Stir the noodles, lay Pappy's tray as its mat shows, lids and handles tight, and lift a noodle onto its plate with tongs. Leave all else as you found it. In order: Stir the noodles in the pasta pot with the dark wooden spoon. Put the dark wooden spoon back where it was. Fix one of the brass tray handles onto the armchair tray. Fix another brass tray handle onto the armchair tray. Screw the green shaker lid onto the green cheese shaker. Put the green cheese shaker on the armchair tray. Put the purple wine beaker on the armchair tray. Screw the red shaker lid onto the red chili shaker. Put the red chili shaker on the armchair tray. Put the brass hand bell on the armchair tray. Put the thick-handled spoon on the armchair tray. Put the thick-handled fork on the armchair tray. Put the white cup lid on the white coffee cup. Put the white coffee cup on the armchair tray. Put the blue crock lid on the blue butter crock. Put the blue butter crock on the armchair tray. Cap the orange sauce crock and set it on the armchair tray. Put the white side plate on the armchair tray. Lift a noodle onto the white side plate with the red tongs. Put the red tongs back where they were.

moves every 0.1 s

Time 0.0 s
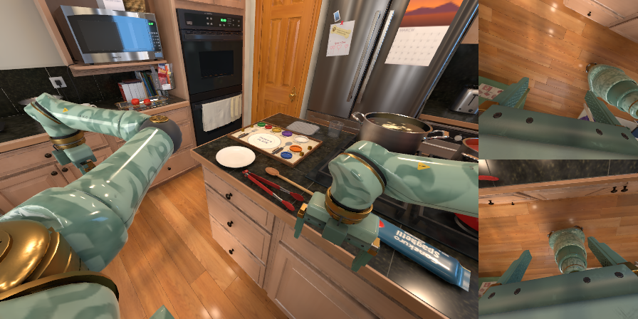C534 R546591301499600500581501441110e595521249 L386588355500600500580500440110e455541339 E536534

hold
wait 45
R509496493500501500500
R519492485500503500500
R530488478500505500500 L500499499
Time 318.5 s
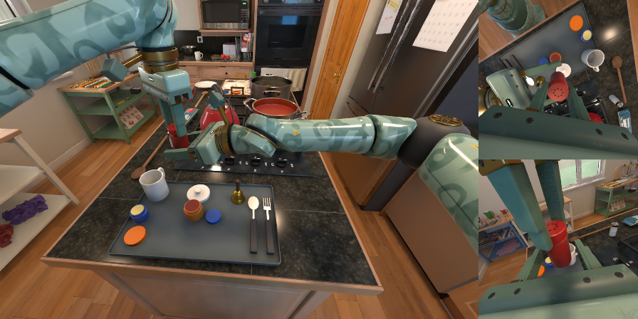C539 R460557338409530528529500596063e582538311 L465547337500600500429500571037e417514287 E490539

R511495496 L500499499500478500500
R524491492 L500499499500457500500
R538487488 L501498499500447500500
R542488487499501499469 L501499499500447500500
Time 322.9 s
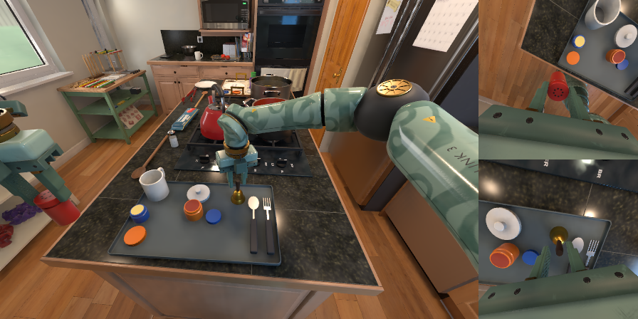C539 R497602346500600500595500531032e559525314 L413561300500600500599500517037e373505239 E490539

R500515499
R500510499
hold
hold
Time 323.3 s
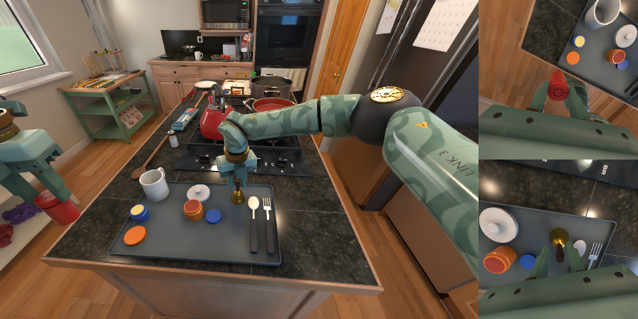C539 R497605346500600500595500531032e558527314 L413561300500600500599500517037e373505239 E490539

R501499499500500500468
hold
hold
R500500500
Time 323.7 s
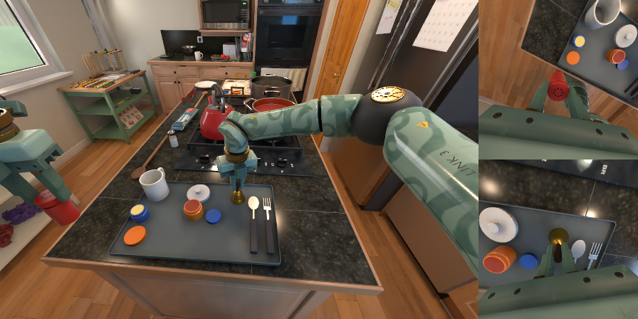C539 R497605346500600500595500531014e558527314 L413561300500600500599500517037e373505239 E490539

hold
hold
hold
R501490499 L500496499500496500500
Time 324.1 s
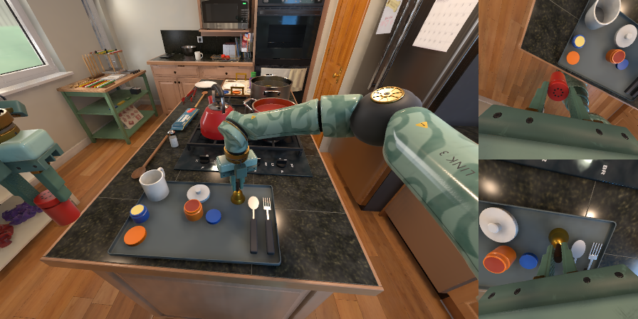C539 R497605346500600500595500531014e558527314 L413561300500600500598500517037e373505239 E490539

R504479498500501500500 L500492499500493500500
R516470494500504500500 L501487499500489500500e501498500
R529468489500507500500 L501484499500486500500
R537466486500509500500 L501483500500484500500
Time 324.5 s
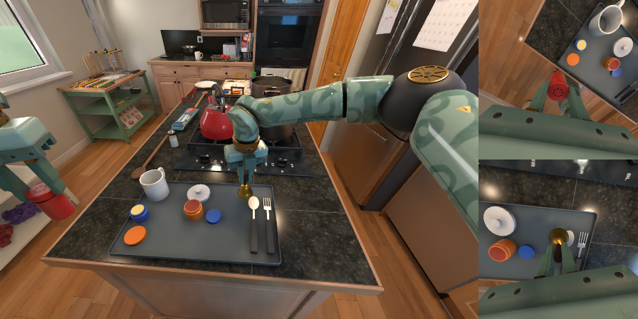C539 R503595344500600501596500526014e566520312 L414557300500600500595500531037e373504239 E490539

R540465485499509500500 L501482500500484500500e504492499
R540464485499510499500 L500484499500485500500e502496500
R540465485499510499500 L500486499500487500500e502496500
R539465485500510500500 L500490500500491500500
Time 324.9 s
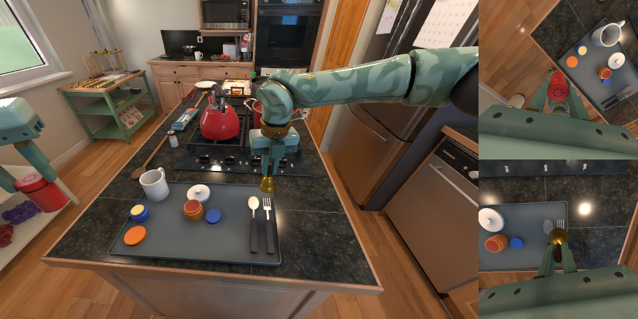C539 R522579337500600500599500511014e583511306 L414550300500600500585500553037e374501238 E490539

R540465485500509500500 L500493500500494500500
R540464486499510500500 L500496499
R540465485499510499500 L500498499500499500500
R540465485500510499500
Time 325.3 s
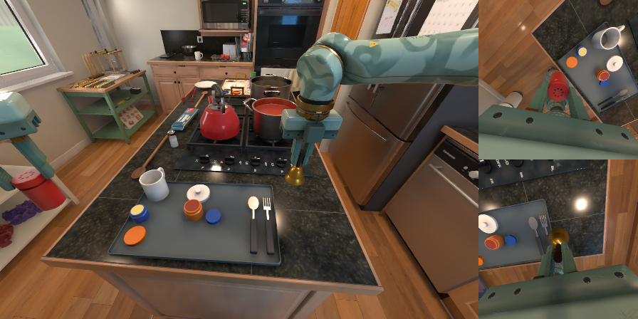C539 R538564331500600501600500497014e599504296 L413549300500600500583500556037e375500238 E490539

R540465485500509500500
R538466486499509500500
R534470487499508499500
R526477490499507499500e514492479
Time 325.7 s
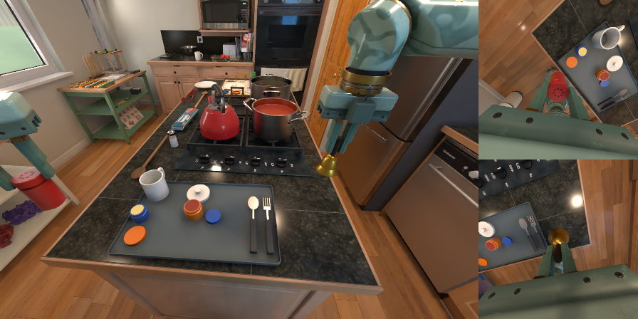C539 R553551326500600500599500485014e610502284 L413549300500600500583500556037e375500238 E490539

R517484494500504500500e509495486
R508492497500502500500
R503497499
hold
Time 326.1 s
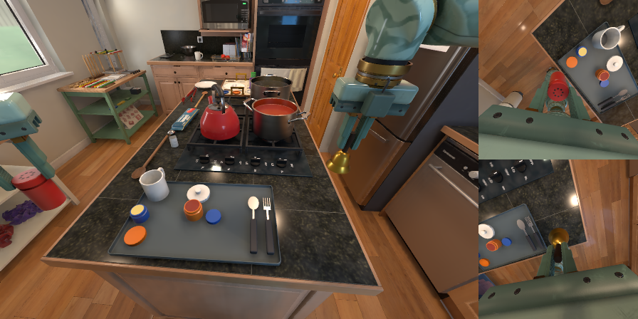C539 R556549325500600500598500483014e613501280 L413549300500600500583500556037e375500238 E490539

hold
hold
B499498501
B497495504
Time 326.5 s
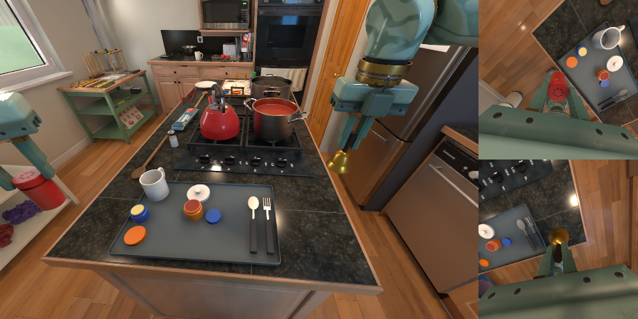C539 R556549325500600500598500483014e613501280 L413549300500600500583500556037e375500238 E490539

B494491507
B491487510
B488482513
B486478516
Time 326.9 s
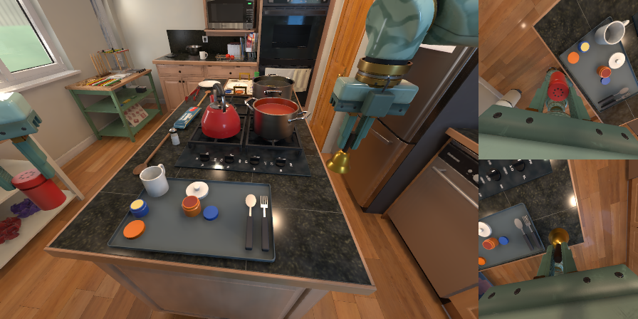C539 R556549325500600500598500483014e612501280 L413549300500600500583500556037e374500240 E490539

B484475519
B482472521
B480469524
B478466526
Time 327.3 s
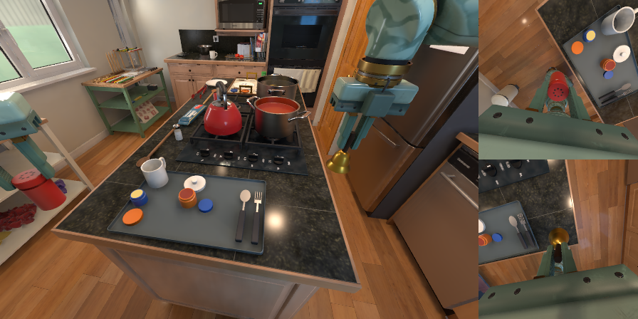C539 R556549325500600500598500483014e612501280 L413549300500600500583500556037e373500240 E490539

B476463528
B475460529
B474458531
B473457532
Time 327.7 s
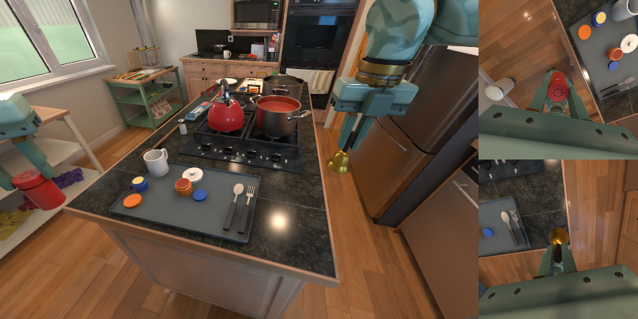C539 R556549325500600500598500483014e611501280 L413549300500600500583500556037e373500241 E490539

B472456533
B472456533
B471455534
B472456533
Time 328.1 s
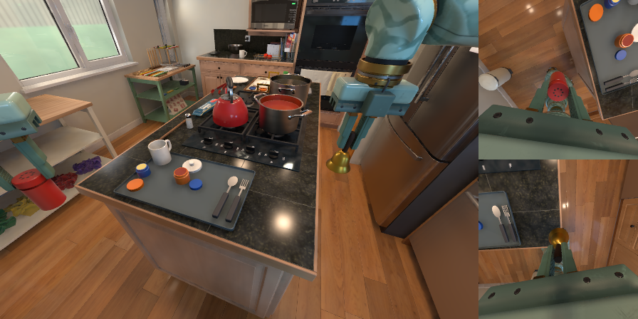C539 R556549325500600500598500483014e611501280 L413549300500600500583500556037e373500241 E490539

B472456533
B473457532
B473458532
B475460530
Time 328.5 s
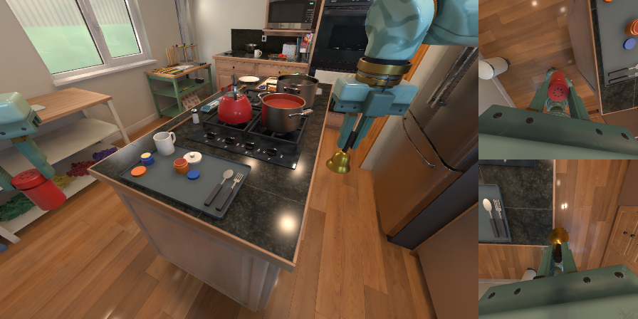C539 R556549325500600500598500483014e611501280 L413549300500600500583500556037e373500241 E490539

B476462528
B477464526
B479467525
B481470523
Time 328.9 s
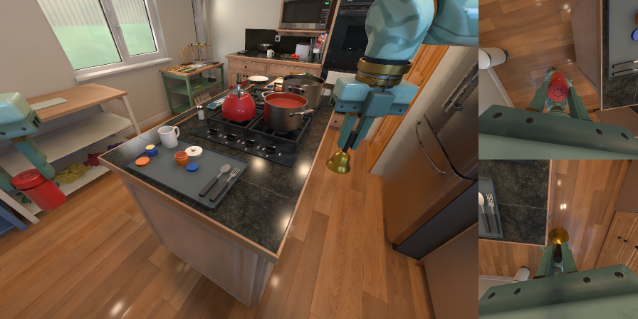C539 R556549325500600500598500483014e612501280 L413549300500600500583500556037e373500240 E490539

B483474520
B485478517
B487481514
B490485511
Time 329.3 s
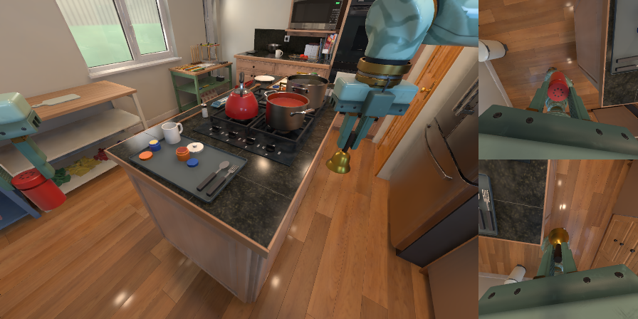C539 R556549325500600500598500483014e612501280 L413549300500600500583500556037e374500239 E490539

B493489508
B496493505
B498497503
B499496505
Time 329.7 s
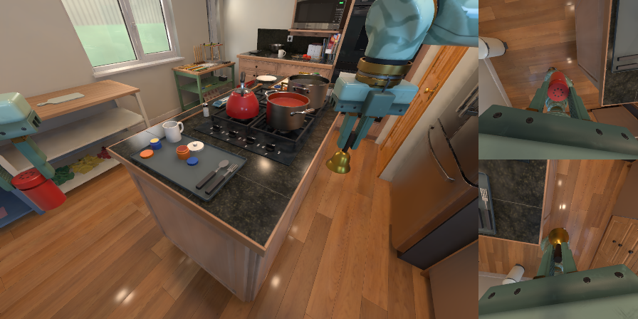C539 R556549325500600500598500483014e613501280 L413549300500600500583500556037e375500238 E490539

B498490511
B496482518
B494476525
B493469532
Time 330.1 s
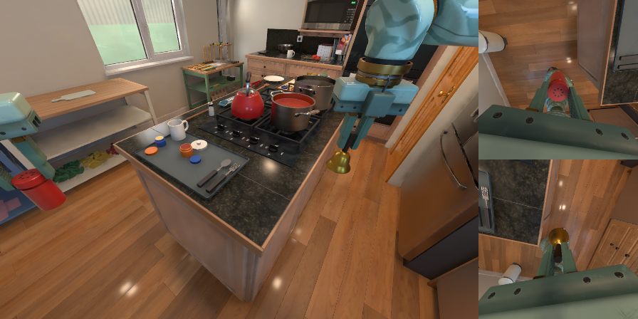C539 R556549325500600500598500483014e612501279 L413549300500600500583500556037e373500240 E490539

B493464539
B492459544
B491455548
B491452551
